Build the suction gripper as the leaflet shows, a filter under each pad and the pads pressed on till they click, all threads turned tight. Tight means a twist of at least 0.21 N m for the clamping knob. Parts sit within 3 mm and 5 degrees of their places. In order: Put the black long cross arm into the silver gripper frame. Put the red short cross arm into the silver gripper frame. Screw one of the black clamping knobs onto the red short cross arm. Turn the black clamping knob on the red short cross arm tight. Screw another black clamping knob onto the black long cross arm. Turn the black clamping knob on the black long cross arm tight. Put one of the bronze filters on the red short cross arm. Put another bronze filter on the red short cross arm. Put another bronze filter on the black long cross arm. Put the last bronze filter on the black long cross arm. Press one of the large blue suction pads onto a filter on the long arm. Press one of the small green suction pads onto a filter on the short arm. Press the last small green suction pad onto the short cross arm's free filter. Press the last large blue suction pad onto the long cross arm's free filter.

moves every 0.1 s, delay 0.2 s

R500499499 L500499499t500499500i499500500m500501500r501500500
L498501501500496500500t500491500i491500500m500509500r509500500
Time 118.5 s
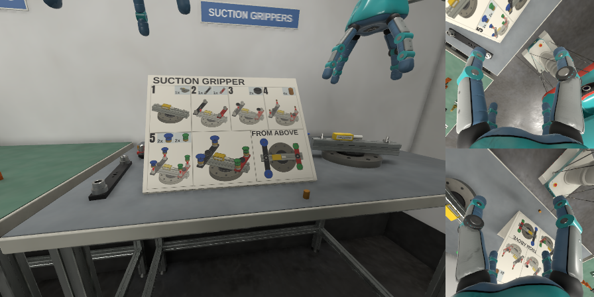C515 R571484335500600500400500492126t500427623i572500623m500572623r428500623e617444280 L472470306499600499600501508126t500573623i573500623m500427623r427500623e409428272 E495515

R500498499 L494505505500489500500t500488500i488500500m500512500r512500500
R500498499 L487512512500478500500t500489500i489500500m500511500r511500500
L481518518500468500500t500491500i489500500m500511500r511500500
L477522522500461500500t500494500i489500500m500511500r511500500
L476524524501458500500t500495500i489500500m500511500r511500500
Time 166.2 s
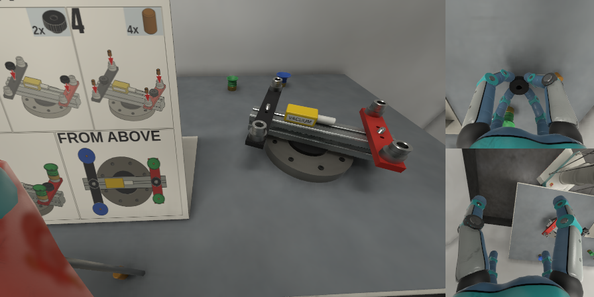C545 R624473272500600500417500556126t500427623i572500623m500572623r428500623e627440202 L428552360500600500422500563026t500519623i520500623m500479623r480500622e389450320 E534546

L545479490
L551485489500499500500
L552488488500499500500
L551488488500499500500
L551488487500498500500
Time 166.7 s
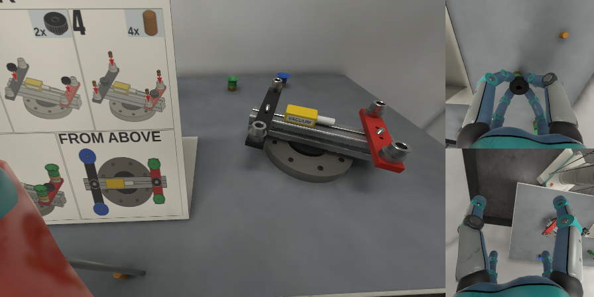C545 R624473272500600500417500556126t500427623i572500623m500572623r428500623e627440202 L447540356500600500422500562026t500519623i520500623m500479623r480500622e395447323 E534546

L551488488e534497517
L552488488500499499500e537497516
L551488487e538498514
L551488486499499500500e542500513
L550489486500498500500e542498510
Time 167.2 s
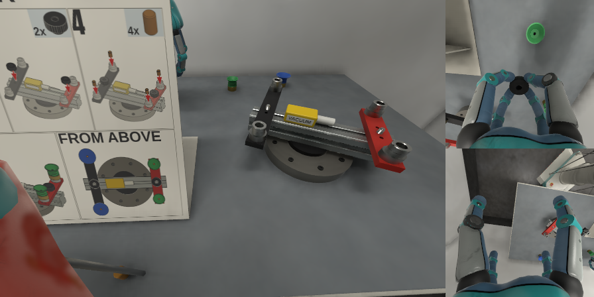C545 R624473271500600500417500556126t500427623i572500623m500572623r428500623e627440202 L478534349500600500420500560026t500519623i520500623m500479623r480500622e417447334 E534546

L550490484
L549492481500499499500
L549493479
L549494477500499500500
L548495476500498500500
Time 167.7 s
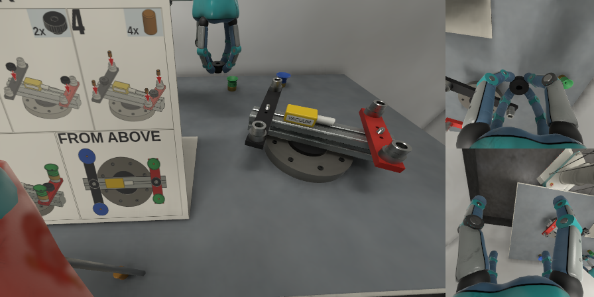C545 R624473271500600500417500556126t500427623i572500623m500572623r428500623e627440202 L505529340500600500419500558026t500519623i520500623m500479623r480500622e440447338 E534546

L546497474
L546498473500499499500
L546498472500499499500
L546498471500499500500
L545498471500499500500e545503481
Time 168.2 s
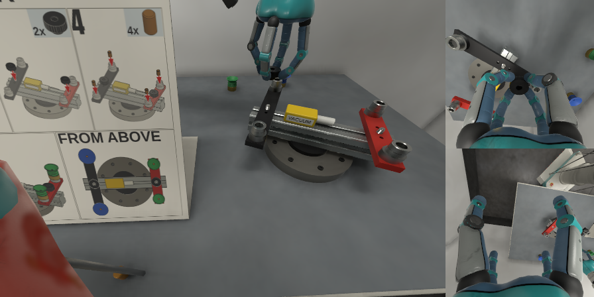C545 R624473272500600500417500556126t500427623i572500623m500572623r428500623e627440202 L531528326500600500417500556026t500519623i520500623m500479623r480500622e465449334 E534546

L545498472500498499500
L545499472
L545499472501499500500
L544499473501499500500
L541501474
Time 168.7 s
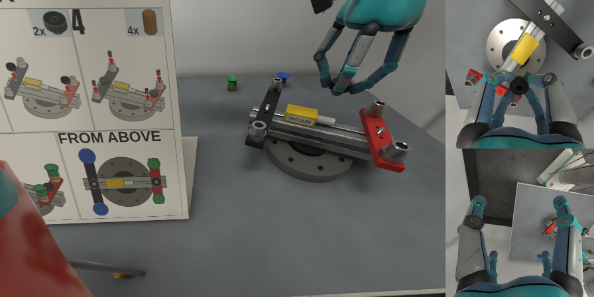C545 R624473272500600500417500556126t500427623i572500623m500572623r428500623e627440202 L555528311500600499416500554026t500519623i520500623m500479623r480500622e489453321 E534546

L528509482500499499500
L514514490
L504511497t500489495m500517492r512500495
L501503499
hold
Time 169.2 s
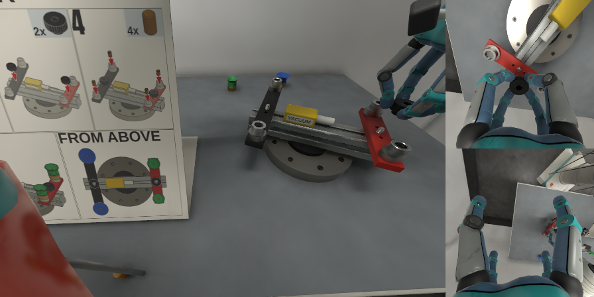C545 R624473271500600500417500556126t500427623i572500623m500572623r428500623e627440202 L570533302500600500415500552026t500519623i520500623m500479623r480500622e501459310 E534546

hold
hold
hold
L495501499
L491503497
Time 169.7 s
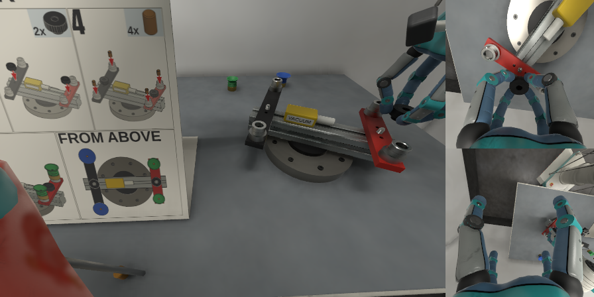C545 R624473272500600500417500556126t500427623i572500623m500572623r428500623e627440202 L571533302500600500415500552026t500519623i520500623m500479623r480500622e501460310 E534546

L491504498
L495503499
L498504499
L499504498
L499503499
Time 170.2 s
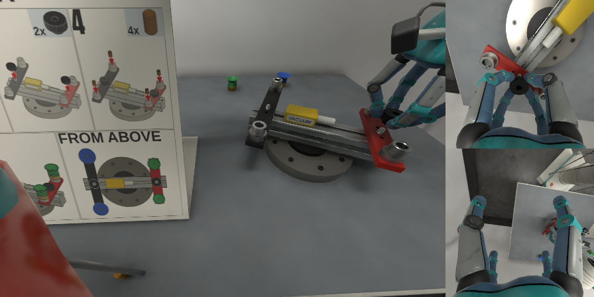C545 R624473272500600500417500556126t500427623i572500623m500572623r428500623e627440202 L568535302501600500415500552026t500519623i520500623m500479623r480500622e499459312 E534546

L500503499
L500504499
L500505499
hold
L499500499
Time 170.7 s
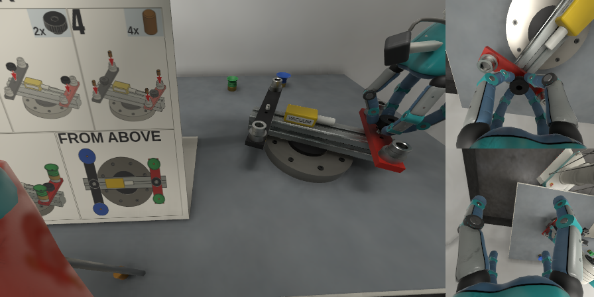C545 R624473271500600500417500556126t500427623i572500623m500572623r428500623e627440202 L568538301500600500415500552026t500519623i520500623m500479623r480500622e500462312 E534546

Lt500487494i483500492m500519491r515500493
Lt500486493i481500490m500521489r517500492
L499500499500504500500t500484492i479500489m500523488r519500491
L500500499500523500500
L500500499500543500500i479500489m500523487r519500490
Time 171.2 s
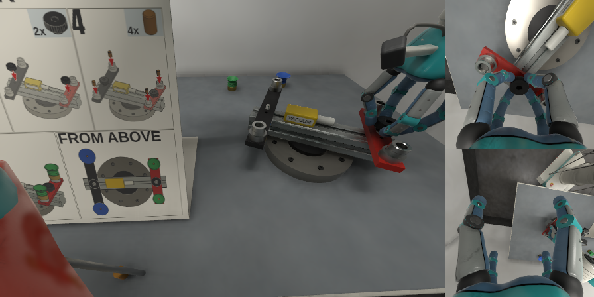C545 R624473271500600500417500556126t500427623i572500623m500572623r428500623e627440202 L568539302500600500415500553026t500518623i520500623m500479623r480500622e500462312 E534546

L499500499500553500500
L499500499500555500500
L499500499500555500500
L499500499500556500500
L499500499501556500500
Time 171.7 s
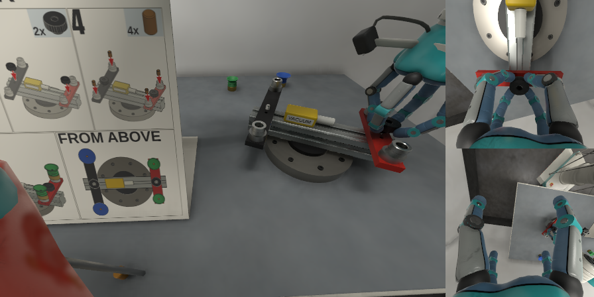C545 R624473272500600500417500556126t500427623i572500623m500572623r428500623e627440202 L568539302500600499480501598025t500518623i520500623m500480623r481500622e499464312 E534546

L498500499501556500500
L498500499500555500500
L498500499500555501500
L498500499500555500500
L498500499500556500500
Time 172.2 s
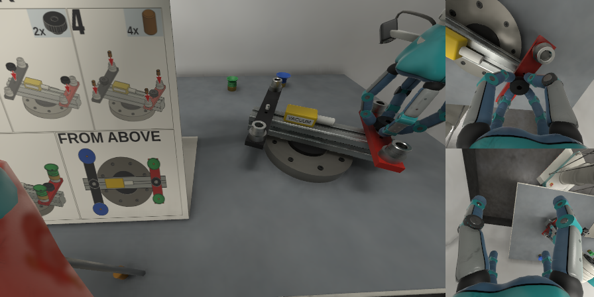C545 R624473272500600500417500556126t500427623i572500623m500572623r428500623e627440202 L568539302500600499573500568025t500519623i520500623m500480623r481500622e499465312 E534546

L498500499500555500500
L498500499501556501500
L498500500501556501500t500483491i478500488m500523487r520500489
L498500500500556500500
L498500500500555500500
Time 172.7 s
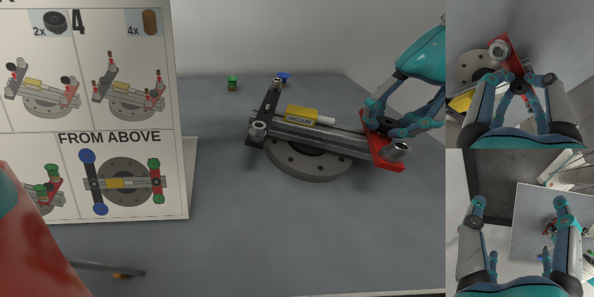C545 R624473271500600500417500556126t500427623i572500623m500572623r428500623e627440202 L568539301499600500596501473025t500519623i520500623m500480623r481500622e499467312 E534546

L498500500500555500500
L498500500501556501500
L498500500501555501500
L498500500500556500500
L498500501500556500500
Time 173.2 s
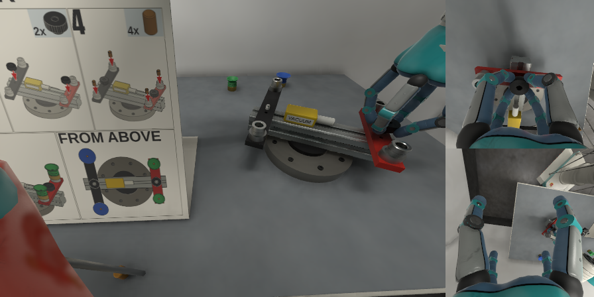C545 R624473271500600500417500556126t500427623i572500623m500572623r428500623e627440202 L568539301499600500528501404025t500518623i520500623m500480623r481500622e499468312 E534546

L499500501501555500500i477500488m500524487r520500490
L499500500501555500500
L499500500500556500500
L499500500500555501500t500483491
L499500500501556500500
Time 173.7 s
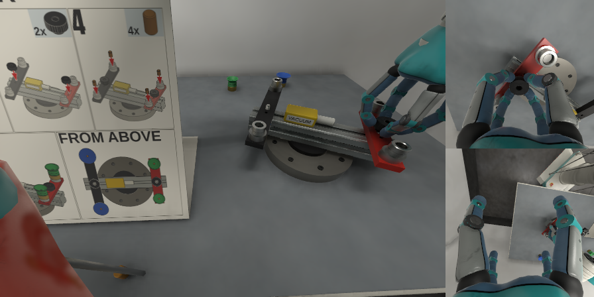C545 R624473271500600500417500556126t500427623i572500623m500572623r428500623e627440202 L568539301500600501441501419025t500518623i520500623m500480623r481500622e498468313 E534546

L499500500501552500500
L499500500500533500500
hold
L499500500500503500500
hold
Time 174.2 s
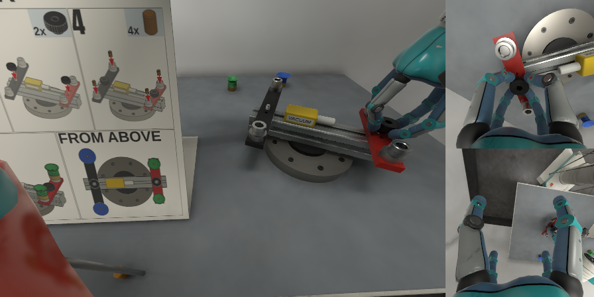C545 R624473271500600500417500556126t500427623i572500623m500572623r428500623e627440202 L568539301500600500400500495025t500518623i520500623m500480623r481500622e498469313 E534546

hold
Lt500487494i482500492m500519491r515500493
Lt500495498i494500498m500507498r505500498
Lt500501500i501500500m500499500r499500500
Lt500502500i502500500m500498500r498500500
Lt500503500i503500500m500497500r497500500
Lt500504500i504500500m500496500r496500500
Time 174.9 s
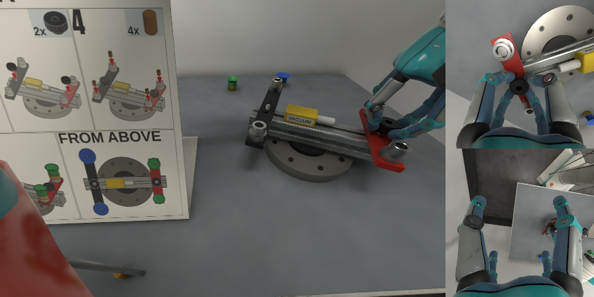C545 R624473271500600500417500556126t500427623i572500623m500572623r428500623e627440202 L568539301500600500400500497028t500520623i521500623m500478623r479500623e498469313 E534546

L500499499t500505500i505500500m500496500r495500501
L500498499i503500500m500498500r497500501
hold
Lt500501500r499500500
hold
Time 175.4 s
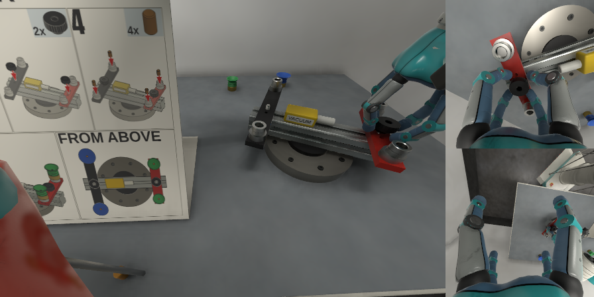C545 R624473271500600500417500556126t500427623i572500623m500572623r428500623e627440202 L568539301500600500400500497038t500525623i526500623m500474623r475500623e498469313 E534546

hold
L499498499500496500500
L499497499500475500500
L500497500499454500500
L500496500499444500500
L499496499500442500500
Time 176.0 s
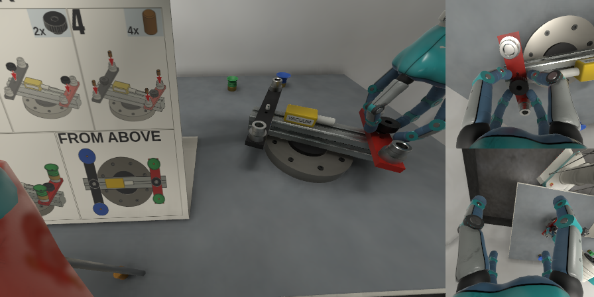C545 R624473272500600500417500556126t500427623i572500623m500572623r428500623e627440202 L568539302500600500407500462039t500526623i526500623m500474623r474500623e498469313 E534546

L499496499500441500500
L499497499500440500500
L500498499500440500500
L500498499500442500500
L500498499500441499500
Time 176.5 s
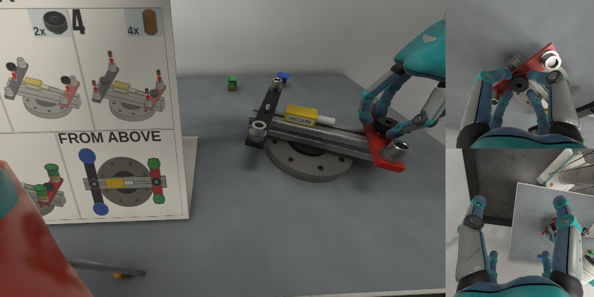C545 R624473272500600500417500556126t500427623i572500623m500572623r428500623e627440202 L568538301499600500490500400039t500526623i526500623m500474623r474500623e498467313 E534546

L499498499500441499500
L499499499500442500500
L499499500500441500500
L499499499500441500500
L499498499500441500500
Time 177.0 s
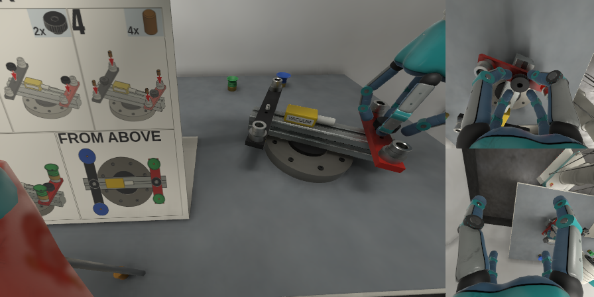C545 R624473271500600500417500556126t500427623i572500623m500572623r428500623e627440202 L568538301500600500584500446039t500526623i526500623m500474623r474500623e499466313 E534546

L500498499500441500500
L500499499500441499500
L499499499500441499500
L499498500500442500500
L500498500500441500500
